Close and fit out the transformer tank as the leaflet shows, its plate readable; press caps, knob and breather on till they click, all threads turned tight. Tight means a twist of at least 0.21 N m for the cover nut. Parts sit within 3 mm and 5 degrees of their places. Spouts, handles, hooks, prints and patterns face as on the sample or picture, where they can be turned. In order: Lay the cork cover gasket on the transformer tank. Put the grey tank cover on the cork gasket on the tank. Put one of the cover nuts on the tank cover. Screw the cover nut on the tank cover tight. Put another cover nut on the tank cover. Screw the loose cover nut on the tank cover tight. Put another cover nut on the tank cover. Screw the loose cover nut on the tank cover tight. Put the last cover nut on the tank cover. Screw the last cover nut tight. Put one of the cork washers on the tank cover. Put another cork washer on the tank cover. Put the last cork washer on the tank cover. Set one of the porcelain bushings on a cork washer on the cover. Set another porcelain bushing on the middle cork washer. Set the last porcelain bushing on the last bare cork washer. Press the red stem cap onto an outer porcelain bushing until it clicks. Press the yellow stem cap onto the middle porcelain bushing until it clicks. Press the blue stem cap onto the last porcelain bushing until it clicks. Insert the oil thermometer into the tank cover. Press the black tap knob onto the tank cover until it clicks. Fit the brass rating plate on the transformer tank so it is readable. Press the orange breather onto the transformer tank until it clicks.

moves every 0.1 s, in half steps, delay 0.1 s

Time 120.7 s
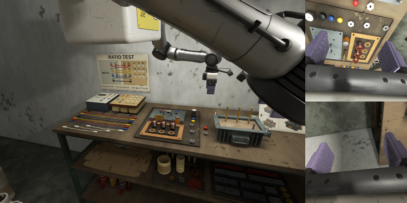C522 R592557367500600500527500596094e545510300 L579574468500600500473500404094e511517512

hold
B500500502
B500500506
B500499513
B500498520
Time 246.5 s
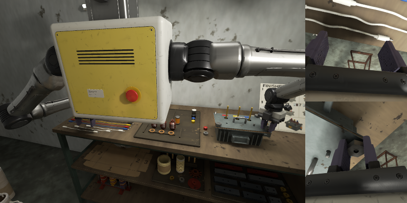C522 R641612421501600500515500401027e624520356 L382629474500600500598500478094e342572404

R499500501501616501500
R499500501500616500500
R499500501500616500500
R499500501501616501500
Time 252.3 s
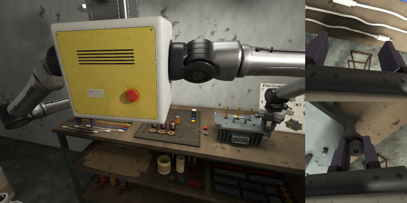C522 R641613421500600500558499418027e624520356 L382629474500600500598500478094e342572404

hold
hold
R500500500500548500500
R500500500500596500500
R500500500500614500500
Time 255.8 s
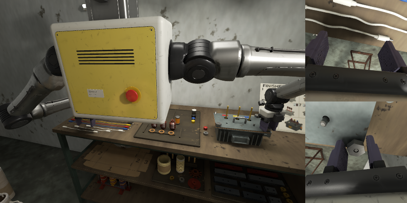C522 R641613421500600500598500522037e624520356 L382629474500600500598500478094e342572404

R500502500500386500500
R500500500500384500500
R500500500500384500500
R500500500500386500500
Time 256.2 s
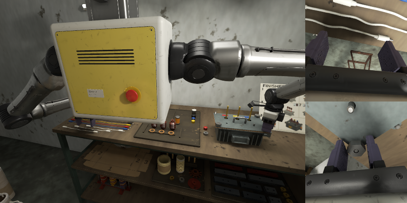C522 R641613421500600500556500583037e624520356 L382629474500600500598500478094e342572404

R500500500500384500500
R500500500500384500500
R500500500500384500500
R500500500499384501500
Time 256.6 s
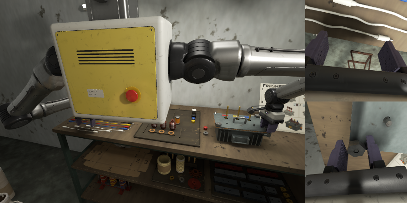C522 R641613421500600500474500596037e624520356 L382629474500600500598500478094e342572404

R500500500499386501500
R500500500500386500500
R500500500500384500500
R500500500500384500500
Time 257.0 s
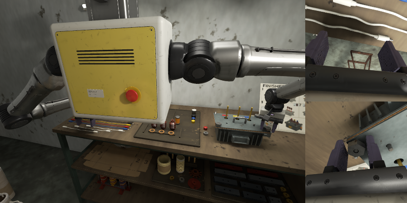C522 R641613421500600500410500543037e624520356 L382629474500600500598500478094e342572404

R500500500500384500500
R500500500500386500500
R500500500500384500500
R500500500500384500500
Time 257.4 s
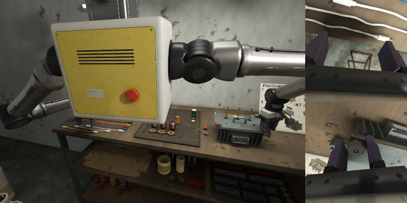C522 R641613421500600500414500449037e624520356 L382629474500600500598500478094e342572404

R500500500500386500500
R500500500500384500500
R500500500500384500500
R500500500500386500500
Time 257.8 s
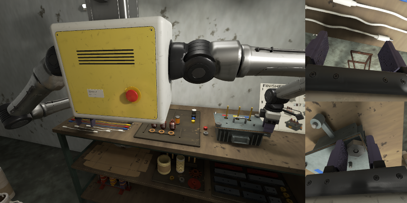C522 R641613421500600500472500404037e624520356 L382629474500600500598500478094e342572404

R500500500500384500500
R500500500500392500463
R500500500500428500500
R500500500500466500500
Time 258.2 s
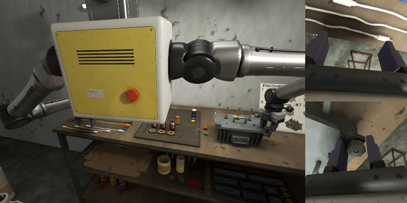C522 R641613421500600500550500413037e624520356 L382629474500600500598500478094e342572404

R500500500500488500500
hold
hold
hold
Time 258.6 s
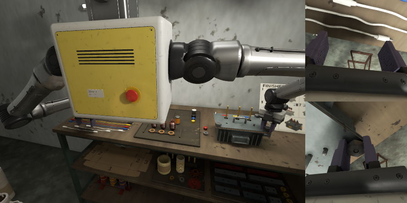C522 R641613421500600500557500418027e624520356 L382629474500600500598500478094e342572404

hold
R500500500500548500500
R500500500500596500500
R500500500500614500500
R500500500500614500500
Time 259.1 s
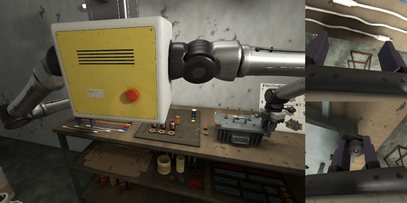C522 R641613421500600500505500400027e624520356 L382629474500600500598500478094e342572403

R500500500500616500500
R500500500500616500500
R500500500500616500500
R500500500500616500500
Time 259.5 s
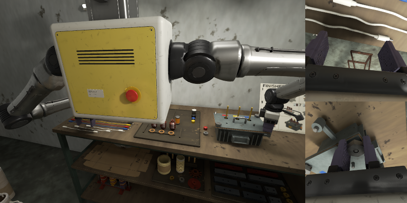C522 R641613421500600500420500440027e624520356 L382629474500600500598500478094e342572403

R500500500500616500500
R500500500500614500500
R500500500500614500500
R500500500500616500500
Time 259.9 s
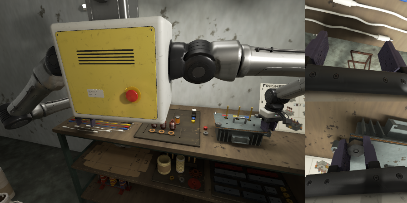C522 R641613421500600500402500521027e624520356 L382629474500600500598500478094e342572404

R500498500500616500500
R500498500500616500500
R500498500500616500500
R500498500500616500500
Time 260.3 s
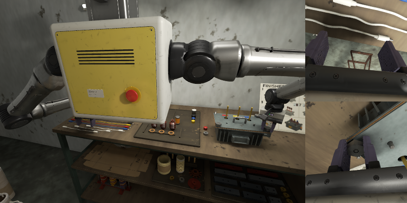C522 R641613421500600500444500583027e624520356 L382629474500600500598500478094e342572404

R500498500500616500500
R500498500500614500500
R500498500500616500500
R500498500500616500500
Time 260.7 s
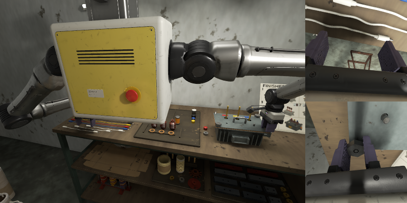C522 R641613421500600500537500593027e624520356 L382629474500600500598500478094e342572404

R500498500500616500500
R500498500500616500500
R500498500500614500500
R500498500500608500510
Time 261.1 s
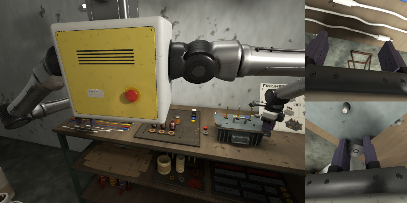C522 R641613421500600500594500534027e624520356 L382629474500600500598500478094e342572404

R500498500500574500500
R500498500500536500500
hold
hold
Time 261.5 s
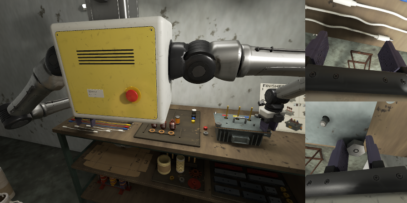C522 R641613421500600500600500508037e624519356 L382629474500600500598500478094e342572404

hold
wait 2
R500500500500452500500
R500500500500404500500
R500500500500386500500
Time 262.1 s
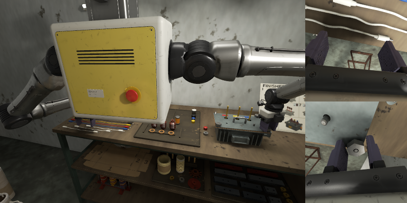C522 R641613421500600500595500533037e624519356 L382629474500600500598500478094e342572404

R500502500500386500500
R500502500500386500500
R500500500500386500500
R500500500500384500500
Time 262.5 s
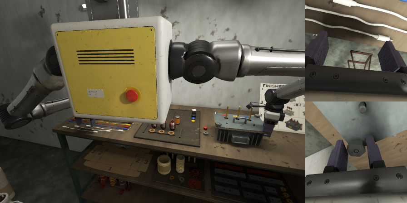C522 R641613421500600500527500596037e624520356 L382629474500600500598500478094e342572404

R500500500500384500500
R500500500500384500500
R500500500500384500500
R500500500499384499500
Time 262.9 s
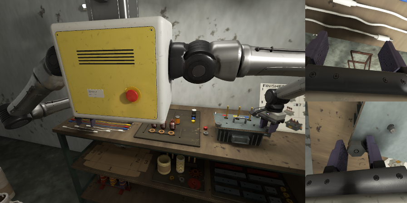C522 R641613421500600500444500583037e624520356 L382629474500600500598500478094e342572404

R500500500499384499500
R500500500500386500500
R500500500500386500500
R500500500500384500500
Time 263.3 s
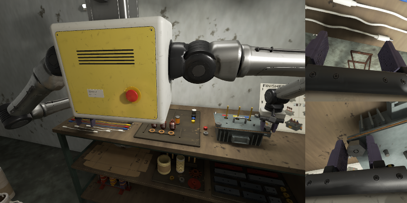C522 R641613421500600500403500523037e624520356 L382629474500600500598500478094e342572404

R500500500500384500500
R500500500500384500500
R500500500500384500500
R500500500500384500500
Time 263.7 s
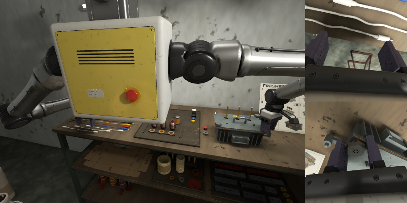C522 R641613421500600500427500432037e624520356 L382629474500600500598500478094e342572404

R500500500500386500500
R500500500500386500500
R500500500500384500500
R500500500500384500500
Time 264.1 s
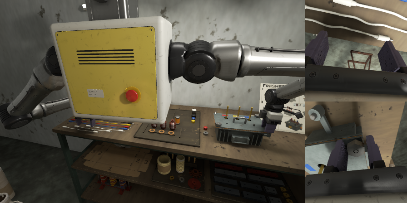C522 R641613421500600500504500400037e624520356 L382629474500600500598500478094e342572404

R500500500500392500463
R500500500500426500500
R500500500500466500500
R500500500500490500500
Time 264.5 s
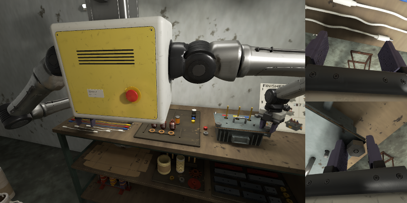C522 R641613421500600500555500417033e624520356 L382629474500600500598500478094e342572404

hold
hold
hold
hold
R500500500500548500500
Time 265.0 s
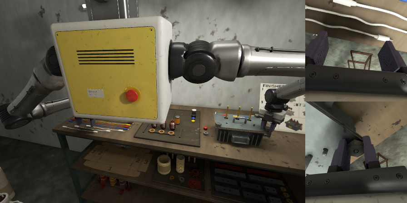C522 R641613421500600500554500416027e624520356 L382629474500600500598500478094e342572404

R500500500500596500500
R500500500500614500500
R500500500500614500500
R500500500500614500500
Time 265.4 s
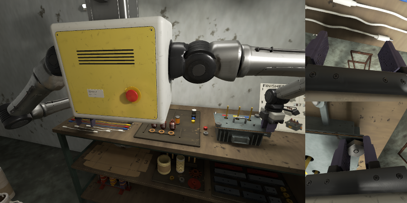C522 R641613421500600500473500404027e624520356 L382629474500600500598500478094e342572403

R500500500500616500500
R500500500500616500500
R500500500500616500500
R500500500500616500500
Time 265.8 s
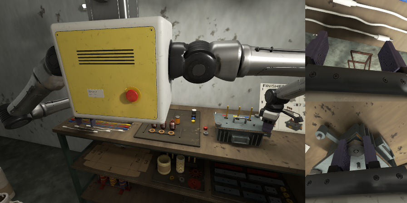C522 R641613421500600500409500458027e624520356 L382629474500600500598500478094e342572404

R500500500500616500500
R500500500500616500500
R500498500500616500500
R500498500500614500500
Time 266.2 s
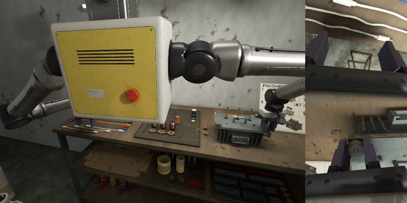C522 R641613421500600500405500532027e624520356 L382629474500600500598500478094e342572404

R500498500500616500500
R500498500500616500500
R500498500500616500500
R500498500500616500500
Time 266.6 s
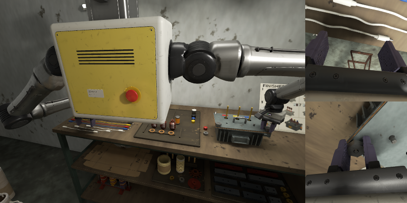C522 R641613421500600500463500593027e624520356 L382629474500600500598500478094e342572404

R500498500500616500500
R500498500500616500500
R500498500500616500500
R500498500500614500500
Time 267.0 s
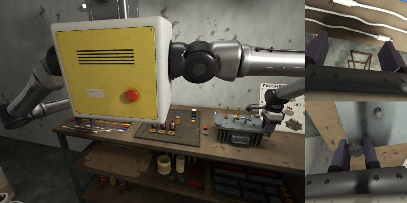C522 R641613421500600500547500588027e624520356 L382629474500600500598500478094e342572404

R500498500500614500500
R500498500500616500500
R500498500500610500510
R500498500500574500500
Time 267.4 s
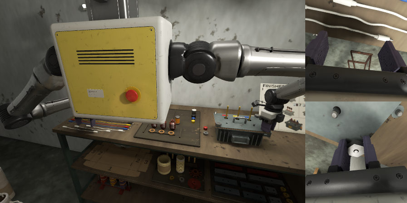C522 R641613421500600500597500524027e624520356 L382629474500600500598500478094e342572404

R500498500500536500500
hold
hold
hold
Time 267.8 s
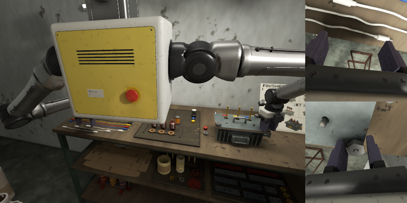C522 R641613421500600500600500508037e624520356 L382629474500600500598500478094e342572404

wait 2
R500500500500452500500
R500500500500404500500
R500500500500386500500
R500502500500386500500
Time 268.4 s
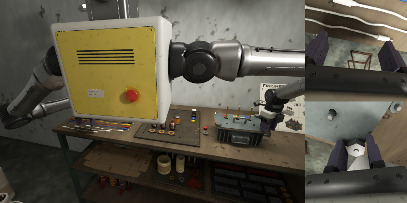C522 R641613421500600500586500551037e624520356 L382629474500600500598500478094e342572404

R500502500500386500500
R500500500500384500500
R500500500500384500500
R500500500500384500500
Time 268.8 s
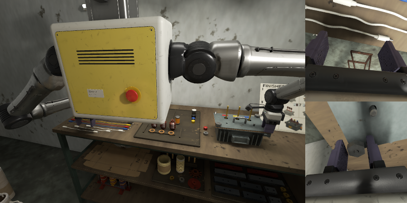C522 R641613421500600500517500599037e624520356 L382629474500600500598500478094e342572404

R500500500500386500500
R500500500500384500500
R501500501500384500500
R501500501500386500500
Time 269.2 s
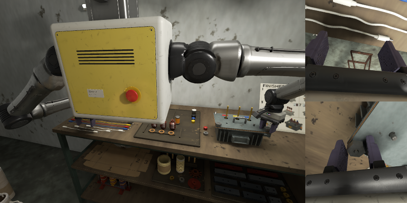C522 R641613421500600500428500570037e624520356 L382629474500600500598500478094e342572404

R500500500499384501500
R499500499500384500500
R500500500500384500500
R500500500500386500500
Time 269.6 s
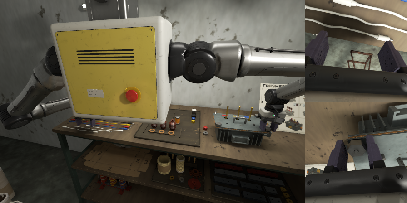C522 R641613421500600500400500501037e624520356 L382629474500600500598500478094e342572404

R500500500500386500500
R500500500500384500500
R500500500500384500500
R500500500500384500500
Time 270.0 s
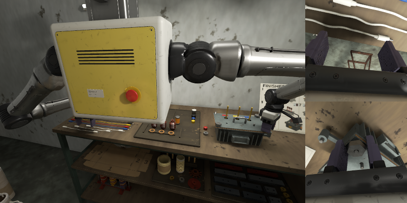C522 R641613421500600500443500418037e624520356 L382629474500600500598500478094e342572404

R500500500500384500500
R500500500500386500500
R500500500500386500500
R500500500500390500463
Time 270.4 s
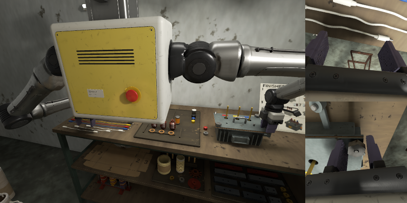C522 R641613421500600500514500401037e624520356 L382629474500600500598500478094e342572404

R500500500500426500500
R500500500500466500500
hold
R500500500500498500500
